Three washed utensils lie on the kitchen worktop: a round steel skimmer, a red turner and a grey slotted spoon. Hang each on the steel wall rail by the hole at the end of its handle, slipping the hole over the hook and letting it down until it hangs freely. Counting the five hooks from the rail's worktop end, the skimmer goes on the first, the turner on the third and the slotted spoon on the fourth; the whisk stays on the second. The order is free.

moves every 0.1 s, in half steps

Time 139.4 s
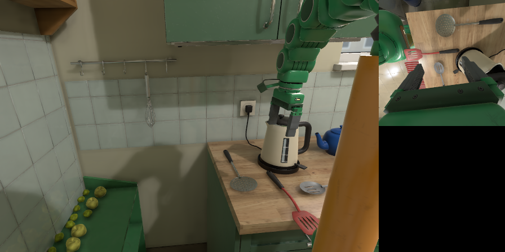C521 R579565416495600504482495598094e582474349

R500500500500500500460
R493510505499506502460
R485526516499518504460
R477538525499528507473
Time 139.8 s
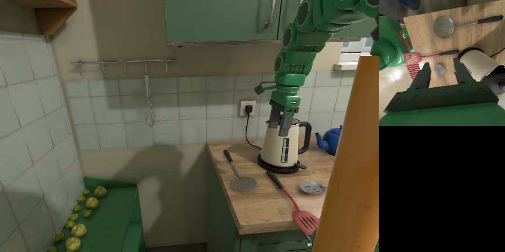C521 R576569418493600504491495599050e581474352

R470542530498532509500
R470540530498536509500
R473536530501536508500
R473532530502536510500
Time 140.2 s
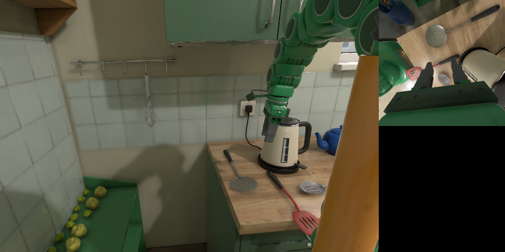C521 R570578425488599506517496598045e577478360

R473532530502536510500
R476532529502536510500
R477532528505536509500
R477534525505538509500
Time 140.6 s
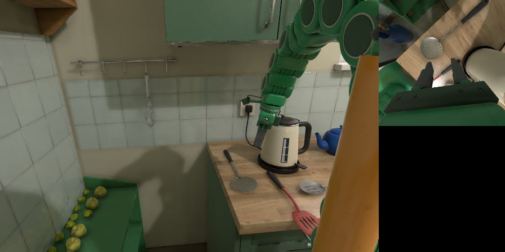C521 R564585431483598512543497590045e573482366

R476534527504538508500
R476532527504536508500
R479530526507534508500
R480530528507536508500
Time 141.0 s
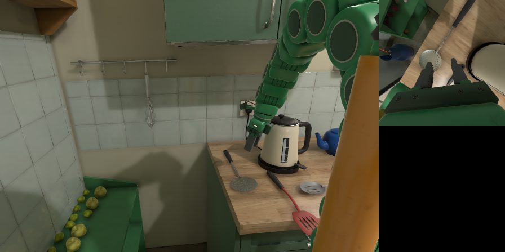C521 R560592437481596519566498575045e569486370

R480532525507536508500
R481534526508536506500
R480536525508536506500
R481536526509536505500
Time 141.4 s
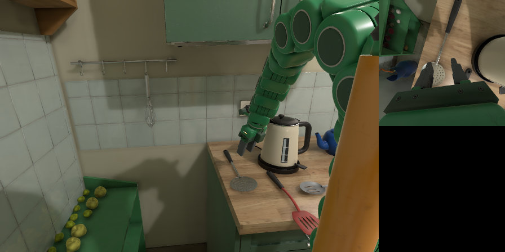C521 R555600443483594529584499554045e564491373

R481536526509536505500
R483540525509536505500
R484544523509536505500
R485548519510536503500
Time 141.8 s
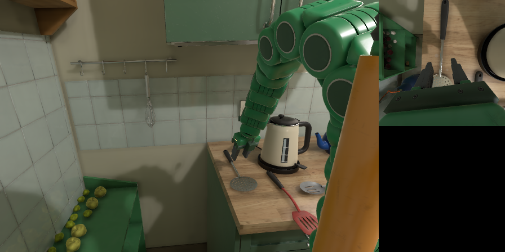C521 R551609448488592538596500530045e557496377

R488550518509534502500
R493544515509528502500
R495536509507522501500
R497524500504514501500
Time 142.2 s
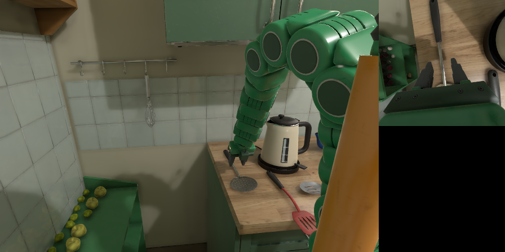C521 R550619451495589545599500510045e551503381

R498510499
hold
R500500500
hold
R500504500
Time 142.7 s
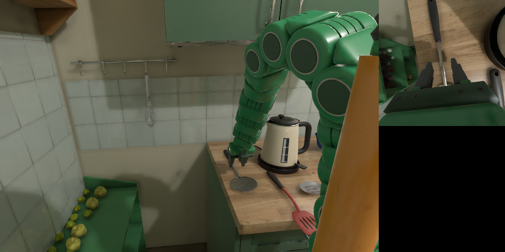C521 R550619451496589545600500509045e551504382

R499508502
R499510502
R499510502
R499510502
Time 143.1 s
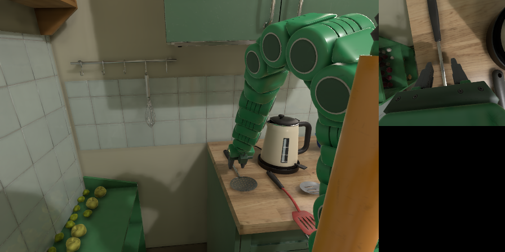C521 R550622451496589545600500509045e552505384

R499510504
R499510504
R500510503
R499510502
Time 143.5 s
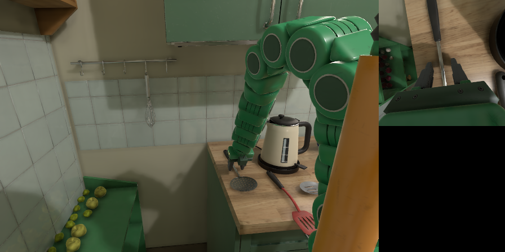C521 R550624452496589545600500509045e553506386

R499510502
R499510502
R499510502
R500508500
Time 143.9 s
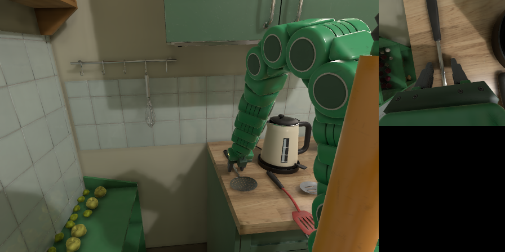C521 R549626452496589545600500509044e554507388

R500500500
hold
hold
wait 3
R500500500500500500460
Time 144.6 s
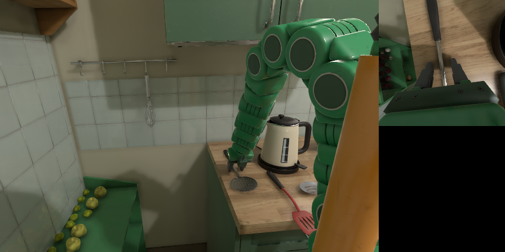C521 R549626452496589545600500509044e554507388

R500500500500500500460
R500500500500500500465
hold
hold
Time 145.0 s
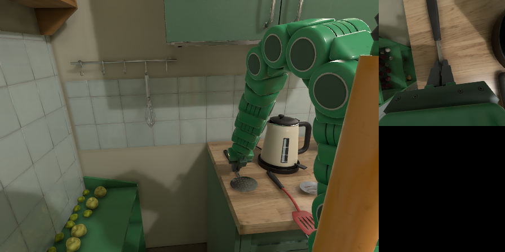C521 R550626452495589545600500509009e554507388

hold
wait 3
Re483502496
Re479504494
Re483504496
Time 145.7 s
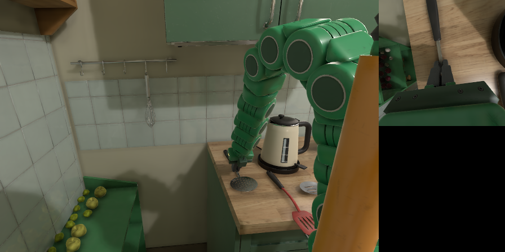C521 R549626452495589545600500509008e551507387

Re488502498
Re491502498
R502500501500502497500e488502498
Re484504495
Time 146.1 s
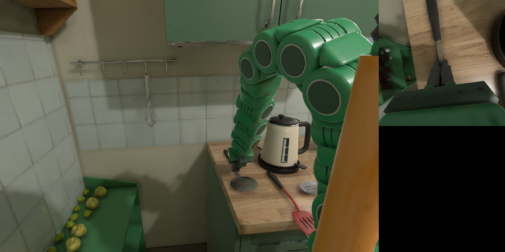C521 R549626452496589545600500509008e549508386

R500500500500500500500e474508491
R502496501e473508489
R495474503506494502500e501488480
R485446506512490502500e524468468
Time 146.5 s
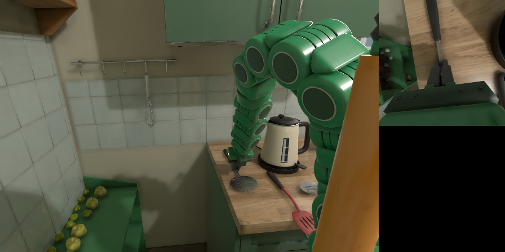C521 R549624452495588546599500511008e545508384

R467422512517486501500e528456456
R448412520520482504500e527456455
R434414521522480505500e533458465
R425416522522478505500e549462478
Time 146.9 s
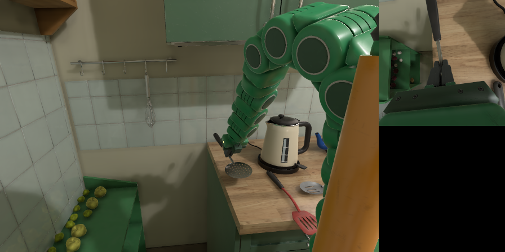C521 R541608455488582556598500521008e550499374

R420418520523478506500e566466492
R415422519522480508500e577476506
R411424515521480509500e574486514
R407424512521480509500e561492516
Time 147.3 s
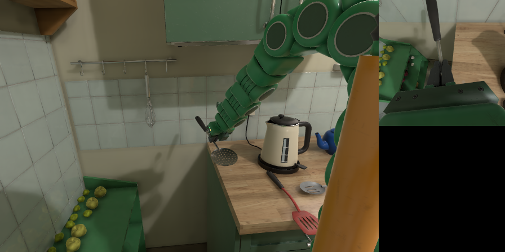C521 R521589460474571566593500537008e561494373

R412424511519488508500e510490498
R417430507515498507500e464484481
R433444503509506505500e449484477
R449456500504512501500e475490493
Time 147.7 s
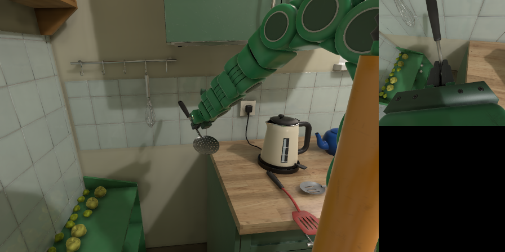C521 R504575461469562572592499540008e554491369

R456462497502514501500e486492501
R454462496502514501500e464490491
R444450496503518500500e435486475
R429438492503524500500e421484474
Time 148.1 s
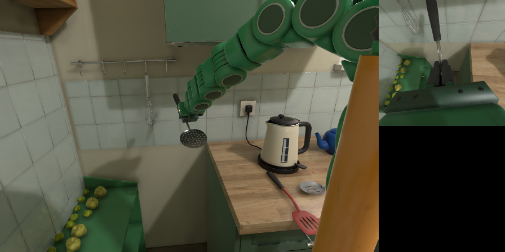C521 R493566460477562575596500529008e549488369

R422428485504528501500
R423426481504528501500
R425422481506528499500
R429420483506528499500
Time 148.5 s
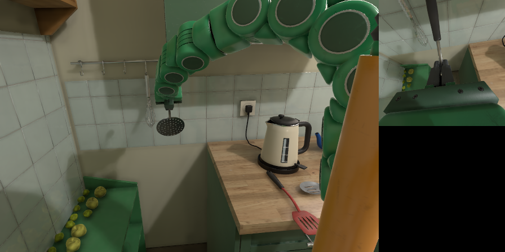C521 R477551456493561579600500509008e533485366

R435420491506528499500
R445420504504526498500
R464442525503524500500
R486462546504520501500
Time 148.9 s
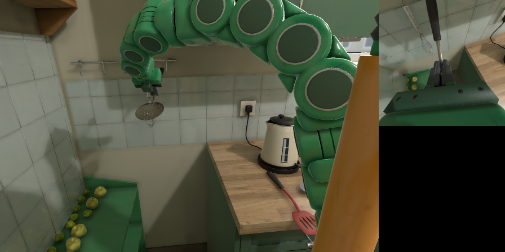C521 R466536457508561579599500489008e516485366

R499484548506514499500
R505490538506508499500
R505496519503504500500
R502498507
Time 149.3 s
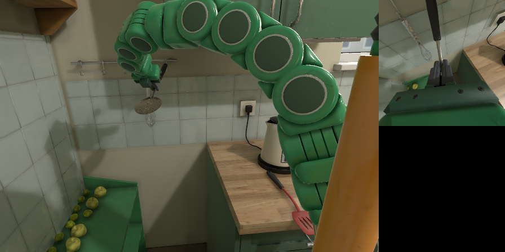C521 R467534464514559579598500482008e511487370

hold
hold
R502502510
R503506518
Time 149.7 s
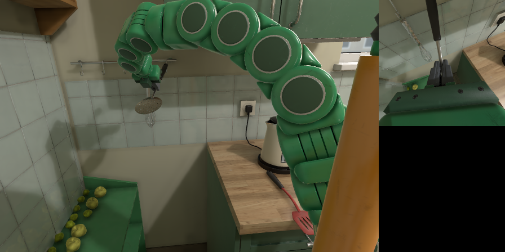C521 R467535466515559579598500482008e510488371

R503510518
R501512511
R501512508
R502512507
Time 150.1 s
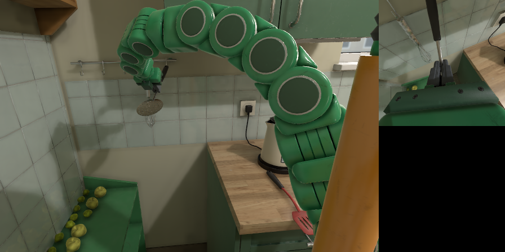C521 R467537469515559579598500482008e510489373

R502512504
R503510503500498500500
R509510502500494500500
R516512500500488500500
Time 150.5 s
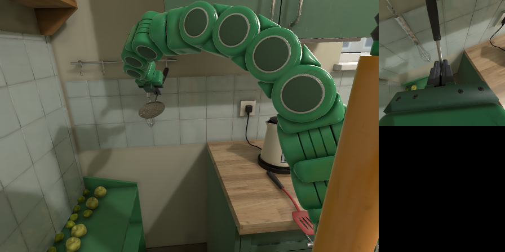C521 R468540469512559580599500485008e512489374

R518512500499486502500
R517508498499488502500
R513504497500492500500
hold
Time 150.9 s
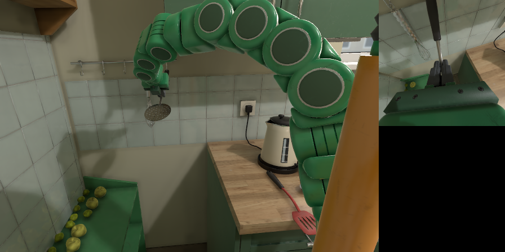C521 R471542469506559580600500493008e520488374

hold
R497498500
hold
hold
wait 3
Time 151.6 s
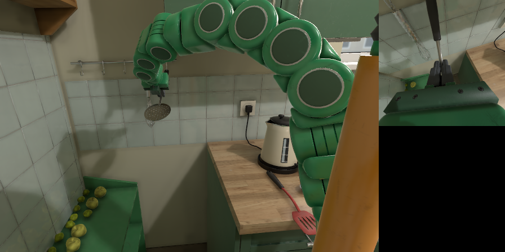C521 R471542469506559580600500493008e520488374

R503506505506498499500
R505514509511496499500
R509522515517496498500
R510526516518494500500
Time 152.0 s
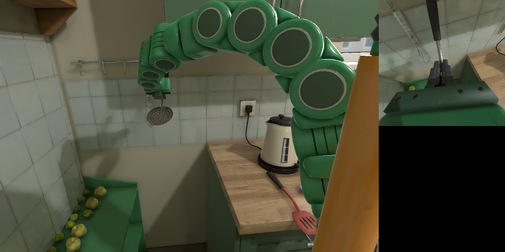C521 R472545472504551586600500496008e519489372

R510524519520494501500
R512526520521492499500
R511526524523492500500
R511526527524492502500
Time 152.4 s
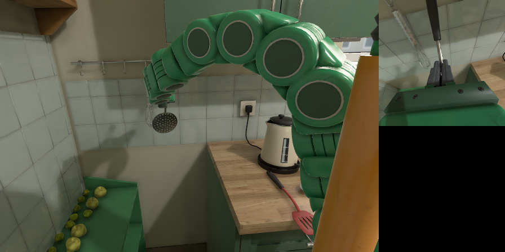C521 R474551476499536593600500502008e514495367

R510524532526492503500e454556478
R512524536527494501500e456564487
R510522539527494501500e456570500
R506520541526496503500e460572511
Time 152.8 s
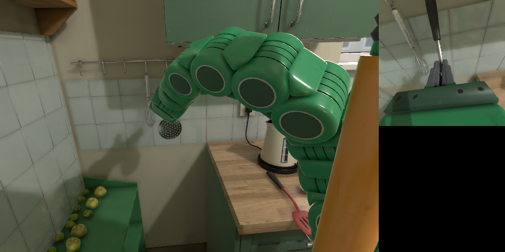C521 R475557482493519598600499507008e504509363

R503516541527498504500e464568522
R497514542527500504500e468566533
R496510540527500504500
R496508540527500504500
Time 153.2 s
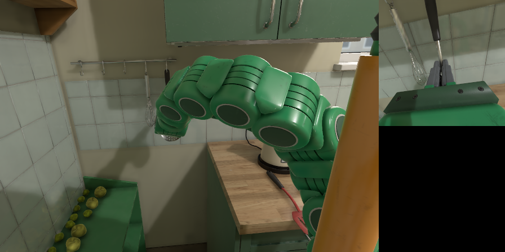C521 R475563492491496600600499509009e496525369

R496506540527500504500
R495504537525500505500
R495502537523500503500
R497502536522500502500
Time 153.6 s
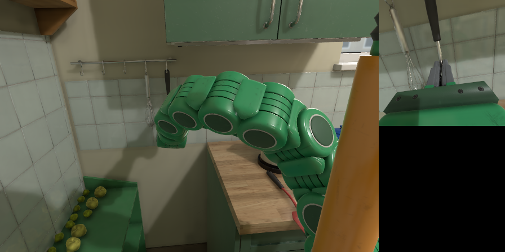C521 R475565500492477597600500508008e493537380

R496500533522500502500
R495498532519500502500
R496496527516500503500
R497496523514500501500
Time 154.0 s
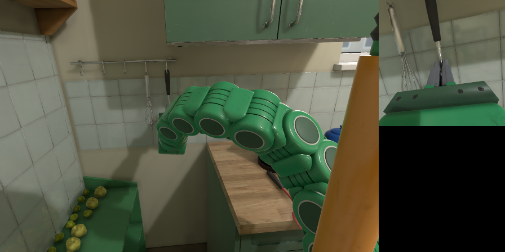C521 R474566506493464593600500508008e492546391

R499496514
hold
hold
R500498500500500500536
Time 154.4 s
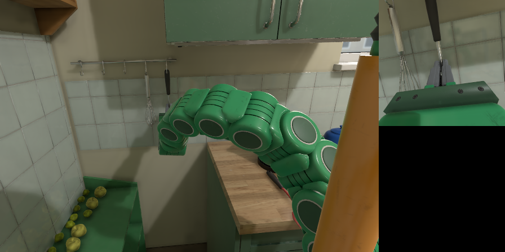C521 R474566507493462592600500508008e492549393

hold
hold
hold
hold
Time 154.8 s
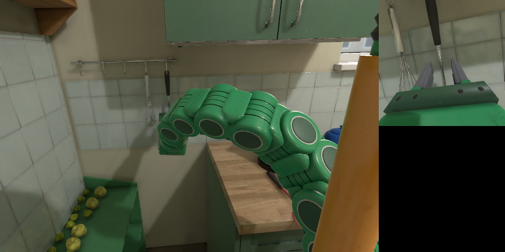C521 R474565507493462592600500508044e492549394

hold
hold
hold
hold
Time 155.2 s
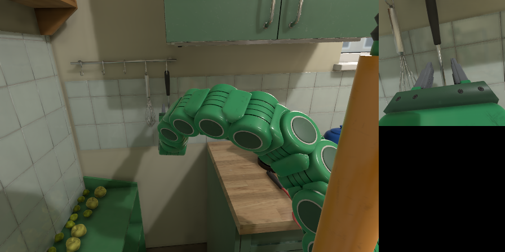C521 R474566507493462592600500508044e492549394

hold
hold
R501500498
hold
hold
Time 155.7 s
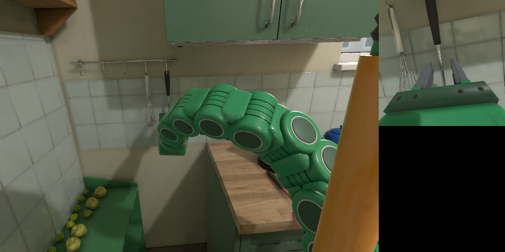C521 R474566507493462592600500508044e492549393

hold
R503496490496500499500e504476495
R505500475490498500500e509454489
R505504468487498500500e511454483
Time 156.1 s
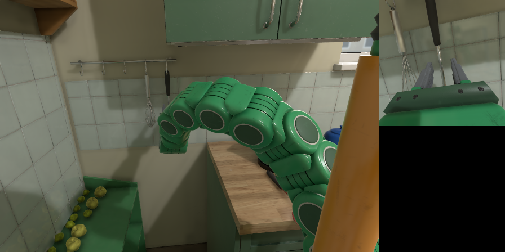C521 R475566503491466594600500509044e493544392

R510506459483498499500e518448468
R524512442476498498500e531430453
R546524440468496498500e555420457
R564534449464496497500e578420473
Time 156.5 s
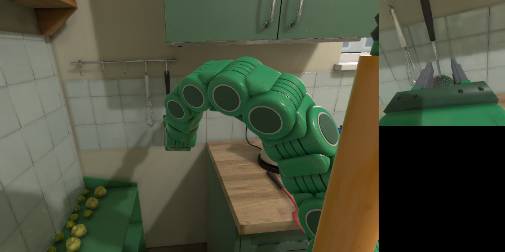C521 R480568493489481597599500511044e500530384

R580544462463496495500e603424496
R588548468461496494500e630428518
R590544472460496496500e651434530
R589546469460496496500e664446530
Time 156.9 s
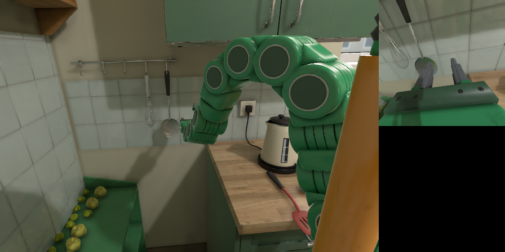C521 R500579485485512598599500515044e526515386

R589538467463496495500e666458521
R590538462462494493500e662468510
R588536458462494493500e637468490
R589534457462496493500e596464470
